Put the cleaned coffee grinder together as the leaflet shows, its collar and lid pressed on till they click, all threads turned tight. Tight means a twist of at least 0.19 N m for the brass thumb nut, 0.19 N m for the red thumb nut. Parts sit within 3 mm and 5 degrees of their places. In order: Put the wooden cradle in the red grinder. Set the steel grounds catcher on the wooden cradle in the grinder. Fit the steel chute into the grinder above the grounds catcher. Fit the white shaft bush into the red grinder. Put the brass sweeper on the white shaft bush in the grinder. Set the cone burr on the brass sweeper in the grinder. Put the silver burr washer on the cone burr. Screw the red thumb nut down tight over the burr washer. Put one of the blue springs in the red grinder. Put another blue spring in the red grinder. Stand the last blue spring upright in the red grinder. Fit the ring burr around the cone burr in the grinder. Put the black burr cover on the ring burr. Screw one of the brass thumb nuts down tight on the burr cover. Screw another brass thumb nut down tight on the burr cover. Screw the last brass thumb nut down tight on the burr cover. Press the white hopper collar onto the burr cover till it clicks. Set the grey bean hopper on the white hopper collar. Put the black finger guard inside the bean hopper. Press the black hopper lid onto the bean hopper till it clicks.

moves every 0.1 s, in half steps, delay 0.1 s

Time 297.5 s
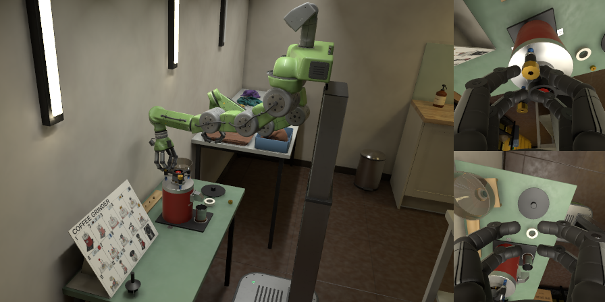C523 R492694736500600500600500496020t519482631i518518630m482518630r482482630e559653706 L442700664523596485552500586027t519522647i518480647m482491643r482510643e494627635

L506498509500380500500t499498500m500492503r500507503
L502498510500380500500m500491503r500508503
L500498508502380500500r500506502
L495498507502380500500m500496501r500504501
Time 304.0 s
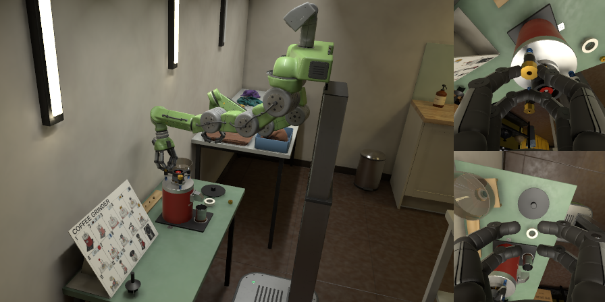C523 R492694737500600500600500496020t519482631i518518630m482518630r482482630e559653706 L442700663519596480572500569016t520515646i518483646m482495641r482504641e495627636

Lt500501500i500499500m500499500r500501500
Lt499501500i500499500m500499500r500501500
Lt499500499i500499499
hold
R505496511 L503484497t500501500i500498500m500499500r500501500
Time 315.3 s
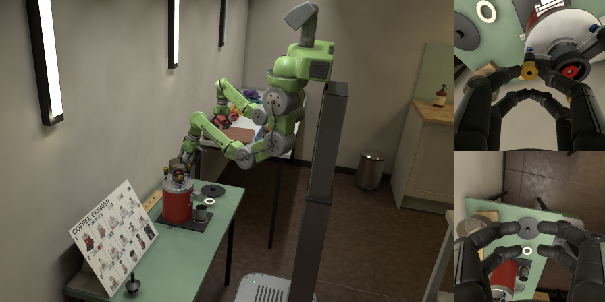C523 R501686770500600500600500496020t519482631i518518630m482518630r482482630e556645720 L462699676480596518432500426018t518517646i518483646m482494643r482506643e534658618

L516500498500624500500
L518500496500624500500
L517500492500624500500e456456516
L514500491500624498500
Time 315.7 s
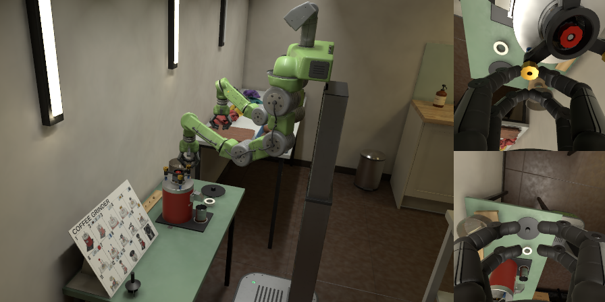C523 R501686770500600500600500496020t519482631i518518630m482518630r482482630e556645720 L466699678501596527400499507018t518517646i518483646m482494643r482506643e528654619

L513500487500624498500
L511500485500624500500
L509500484500626500500
L506500482500624500500m500508496r500492496
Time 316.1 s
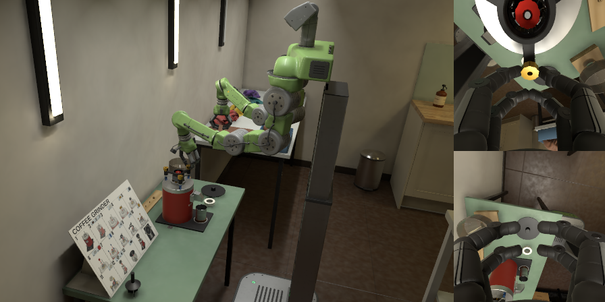C523 R501686770500600500600500496020t519482631i518518630m482518630r482482630e556645720 L469700676522596516443500582018t518517646i518483646m482494643r482506643e520644624

L502500481500624500500
L500500482500624500500
L496500482500626500500e495472530
L495500485500618500500t500489496i500514495m500507497r500493497e505492523
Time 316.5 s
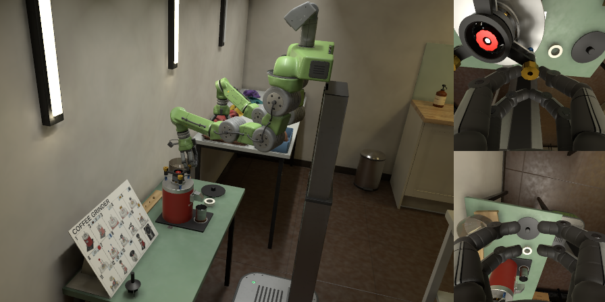C523 R501686770500600500600500496020t519482631i518518630m482518630r482482630e556645720 L469700672526596492528500596018t518517646i518484646m482494643r482506643e515633631

L496500491500578500500t500496499i500505499m500502499r500498499
L499500494500536500500t500501500i500499500m500499500r500501500
L501500496500506500500t500501500i500499500m500499500r500501500
L504498499500488500500t500502500i500498500m500498500r500502500
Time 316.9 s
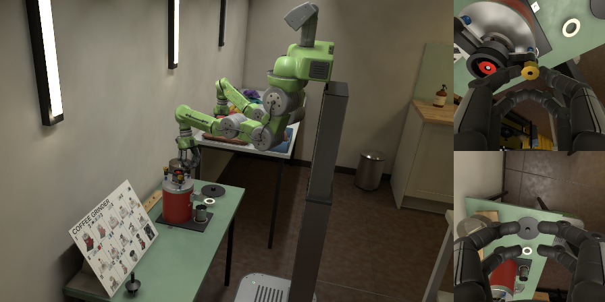C523 R501686770500600500600500496020t519482631i518518630m482518630r482482630e556645720 L468699670518596479577500564020t518518647i518483647m482493643r482507643e516631634

L505498503500448500500t500502500i500498500m500498500r500502500
L508498506500410500500t500503500i500497500m500497500r500503500
L506498509500390500500t500501500
L506498509500386500500m500498500r500502500
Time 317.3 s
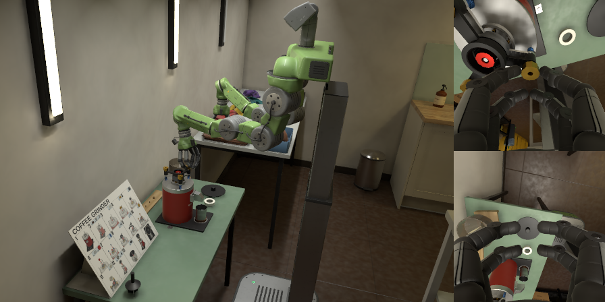C523 R501686770500600500600500496020t519482631i518518630m482518630r482482630e555645720 L469700671524596485551501586025t518521647i518480647m482491643r482509643e515634633

L504498509500386500500t500498500m500493502r500508502
L502498510500386500500t500499500m500491503r500509503
L498498509500386500500
L495500507500386500500m500495501r500505501
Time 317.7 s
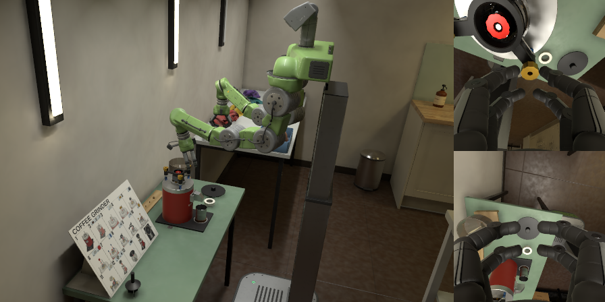C523 R501686770500600500600500496020t519482631i518518630m482518630r482482630e556645720 L469699675526596507472501596026t518521647i518479647m482485645r482515645e517643627

L493500506502386500500
L493500504500386500500m500498500r500502500
L490498502500386500500
L490498500500384500500
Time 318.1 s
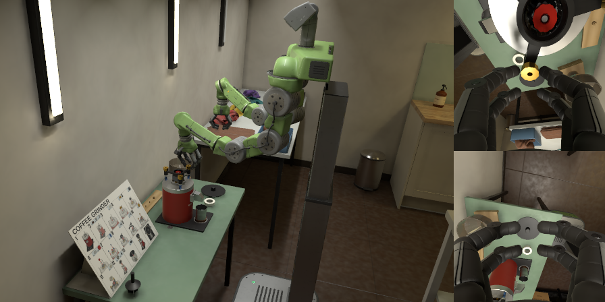C523 R501686770500600500600500496020t519482631i518518630m482518630r482482630e556645720 L467699677512596524411500545026t518521647i518479647m482480646r482520646e524654621

L489500498500384500500
L491500496500386500500
L490500494500386500500
L492500492502384500500
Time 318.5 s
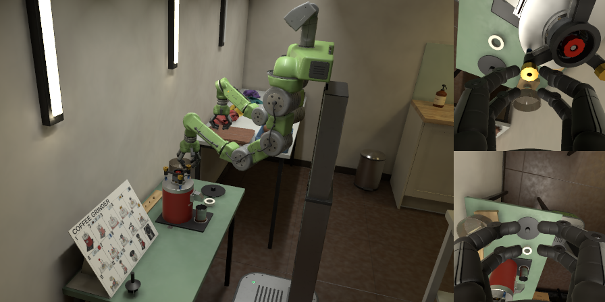C523 R501686770500600500600500496020t519482631i518518630m482518630r482482630e555645720 L464699677490596525406500465026t518521647i518479647m482479646r482521646e531660618

L493500489500384500500
L495498487500386500500
L497498486500386500500
L499498486500386500500
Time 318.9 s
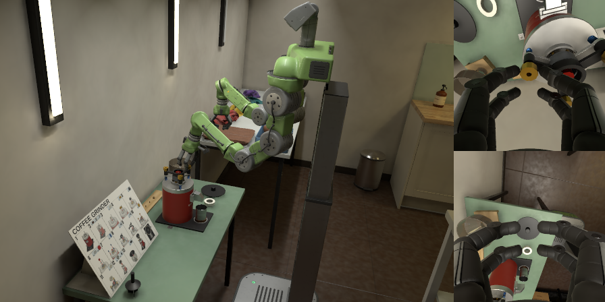C523 R501686770500600500600500496020t519482631i518518630m482518630r482482630e555645720 L462699675475596510462500407026t518521647i518479647m482479646r482521646e534662620

L503500485500384500500
L505498487500384500500
L508498488500386500500
L508498488500394500500
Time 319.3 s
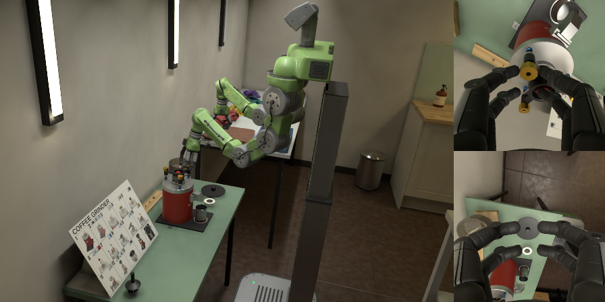C523 R501686770500600500600500496020t519482631i518518630m482518630r482482630e555645720 L462699672475596489543500410026t518521647i518479647m482479646r482521646e530660626

L506498490500428500500
L505498495500466498500t500497500i500503500m500502501r500498501
Lt500495500i500505500m500504501r500496501
L502498498500498500500t500495500i500505500m500504500r500495500
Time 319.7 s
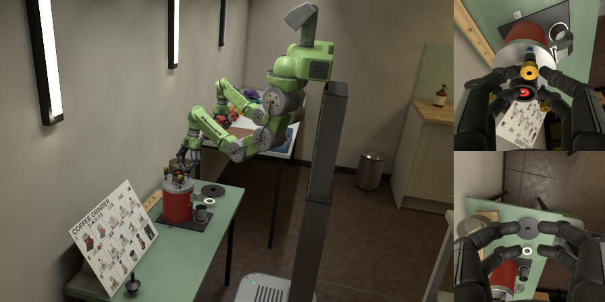C523 R501686770500600500600500496020t519482631i518518630m482518630r482482630e556645720 L463700670485596477583500444025t518520647i518479647m482479646r482520646e526657631

Lt500498499i500504499m500504499r500496499
Lt500492496i500513495m500511495r500489495
Lt500486494i500521491m500518492r500482492
Lt500484493i500524489m500519491r500481491
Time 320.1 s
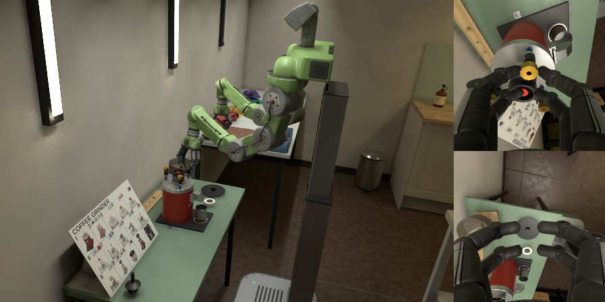C523 R501686770500600500600500496020t519482631i518518630m482518630r482482630e556645720 L463699670485596477583500445021t518518646i518481647m482485646r482514646e526657631

Lt500483493i500524489m500513494
Li500524490
Lt500486495i500520492m500507497r500493497
Lt500491497i500514495m500501500r500499500
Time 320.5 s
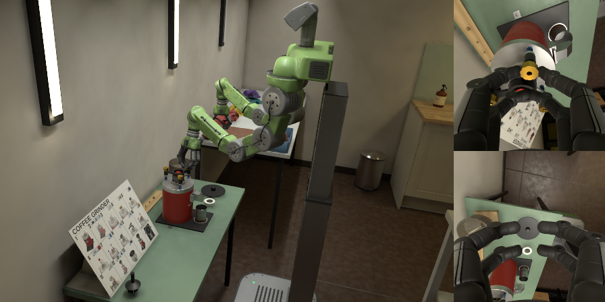C523 R501686770500600500600500496020t519482631i518518630m482518630r482482630e555645720 L463700670485596477583500445019t518517646i518482646m482494642r482506642e526657631

Lt500493498i500512496m500499501r500501501
Lm500499501
L500498500500526500500
L497498503500574500500i500512496
L495498505502610500500
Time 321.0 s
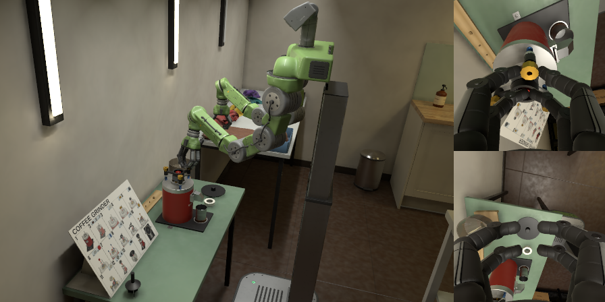C523 R501686770500600500600500496020t519482631i518518630m482518630r482482630e556645720 L463699671482596479575500434019t518518647i518482646m482492643r482507643e526657631

L497500507502622502500t500491497i500512496m500502499r500498499
L500500508502622502500t500490496i500514495m500504498r500496498
L502498510500622500500t500489496i500517494m500506498r500494498
L504500509500624500500t500488495i500518493m500507497r500493497
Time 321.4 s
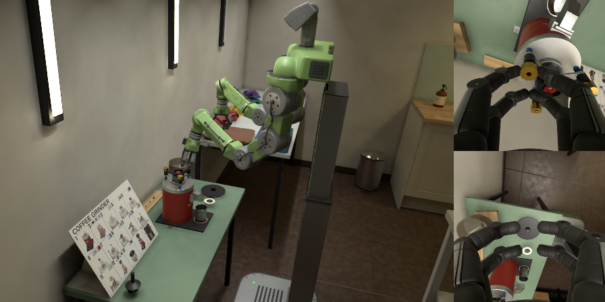C523 R501686770500600500600500496020t519482631i518518630m482518630r482482630e556645720 L461700673473596500499500400018t518516646i518482646m482493643r482506643e532661623

L506500509500624500500t500487495i500520492m500508497r500492497
L510498508502622500500i500521492m500508496r500492496
L512498506502622500500i500520492r500493496
L515498503502624500500i500518493m500506497r500494497
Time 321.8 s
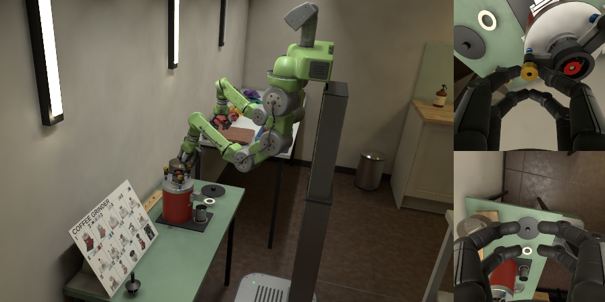C523 R501686770500600500600500496020t519482631i518518630m482518630r482482630e555645720 L463700677483596521422500437018t518517647i518483646m482494643r482506643e533662619

L515498501500624502500t500488496i500516494m500505498r500495498e470470503
L516498498500622500500t500488495m500504498r500496498
L515498494500622500500t500489495i500515494
L514498491502622500500t500489496i500514495m500503499r500497499
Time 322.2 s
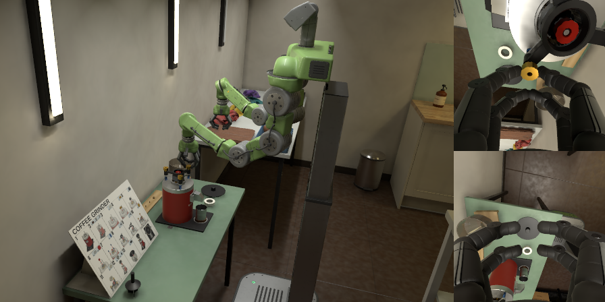C523 R501686770500600500600500496020t519482631i518518630m482518630r482482630e556645720 L466700677506596526402500521018t519517647i518483646m482494643r482506643e527657619

L514498489502624500500
L511498487500624500500t500487495i500516494m500505498r500495498
L509498486500624502500
L507498484500624502500t500488495i500515494
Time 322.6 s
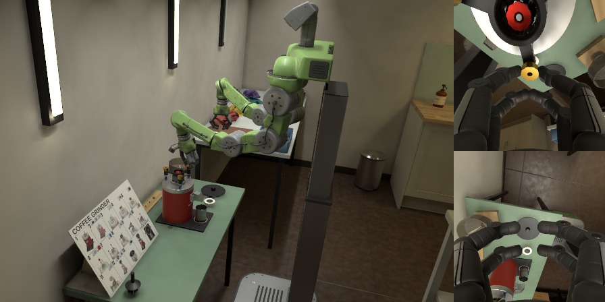C523 R501686770500600500600500496020t519482631i518518630m482518630r482482630e556645720 L469700675525596512454500589018t519517647i518483646m482494643r482506643e519648624

L504498483500622500500m500504498r500496498
L500498484500622500500
L498500484500622500500
L494498485500624502500
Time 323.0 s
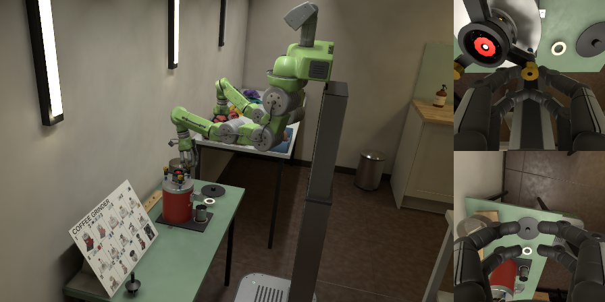C523 R501686770500600500600500496020t519482631i518518630m482518630r482482630e556645720 L469700672525596489540500592018t519517647i518483646m482494643r482506643e515637631

L493498487500624502500t499487495i500516494m500506497r500494497
L493500489500598500500t500493498i500508497m500503499r500497499
L496500493500556500500t501500500i500501500m500500501r500500501
Lt500501500i500499500m500499500r500501500
